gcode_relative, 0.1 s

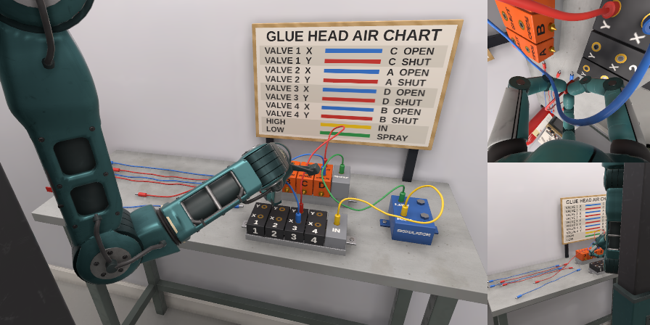R 433 -99 96, 46 35 -81, -89 25 -39, 7, tips 0 -13 136, 6 4 133, -13 8 136. Base. Camera -190 -326 534, 80 35 -48, 37 -93 -5

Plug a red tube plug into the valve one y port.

G91 G1 X1.0 Y-0.7 Z-6.0 A2.4 B0.8 C-0.5 S0.0
M100 (thumb) 0.0 -1.0 1.1
